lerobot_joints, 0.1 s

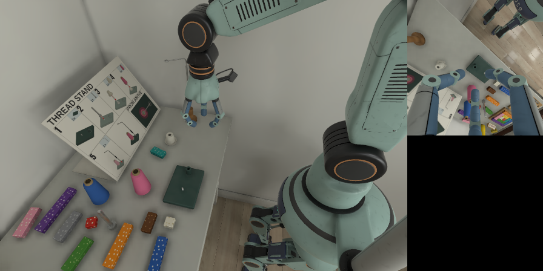R joints 0 -4 113 -1 63 -105, 360 0 259, -1 -1 -100, -28 96 0, 44, tips 0 -30 147, 26 15 147, -26 15 147. Torso joints 271. Base. Camera 209 419 668, 23 -64 -73, -94 -33 -1
{"j1.pos": -0.3, "j2.pos": -3.8, "j3.pos": 113.2, "j4.pos": -0.6, "j5.pos": 63.2, "j6.pos": -105.5, "grip.pos": 31, "thumb_x.pos": 0.0, "thumb_y.pos": -29.9, "thumb_z.pos": 146.9, "index_x.pos": 25.8, "index_y.pos": 15.0, "index_z.pos": 146.7, "middle_x.pos": -25.8, "middle_y.pos": 15.0, "middle_z.pos": 146.7, "t1.pos": 270.6, "forward.pos": 0.0, "left.pos": 0.0, "turn_left.pos": 0.0}

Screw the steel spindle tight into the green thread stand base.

{"j1.pos": -6.4, "j2.pos": 1.3, "j3.pos": 109.6, "j4.pos": -1.2, "j5.pos": 61.3, "j6.pos": -101.2, "grip.pos": 31, "thumb_x.pos": 0.0, "thumb_y.pos": -30.1, "thumb_z.pos": 146.9, "index_x.pos": 25.6, "index_y.pos": 14.6, "index_z.pos": 146.8, "middle_x.pos": -25.6, "middle_y.pos": 14.6, "middle_z.pos": 146.8, "t1.pos": 270.6, "forward.pos": -0.1, "left.pos": -0.1, "turn_left.pos": 0.0}
